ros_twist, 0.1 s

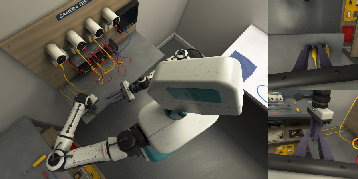R 339 223 116, 14 93 -34, 99 -15 0, 29. L 367 342 12, 0 1 -100, -35 94 1, 26. Base. Camera 53 242 1038, 27 -21 -94, -51 -86 4

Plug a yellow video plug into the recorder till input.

right_twist: {linear: {x: 0.000, y: 0.000, z: 0.000}, angular: {x: 0.00, y: 0.00, z: 0.00}}
right_gripper: {position: 0.029}
left_twist: {linear: {x: 0.000, y: 0.000, z: 0.000}, angular: {x: 0.00, y: 0.00, z: 0.00}}
left_gripper: {position: 0.000}
cmd_vel: {linear: {x: 0.000, y: 0.000}, angular: {z: 0.00}}
